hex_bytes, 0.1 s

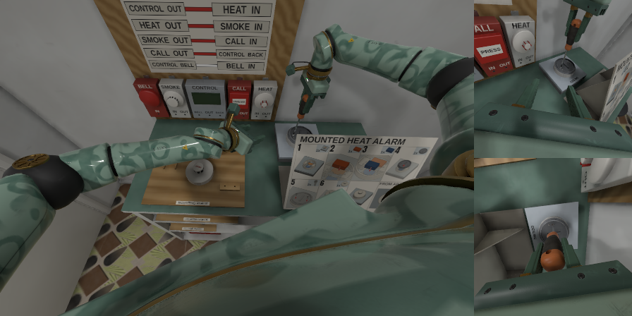R 250 441 513, 1 100 -2, -9 2 100, 33. L 58 447 388, 62 50 60, 69 0 -72, 54. Base. Camera 1512, 0 84 54, 100 0 0

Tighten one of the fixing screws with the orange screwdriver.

7FF7FC8077F77FFAD4CAD800800800800800800832800800800
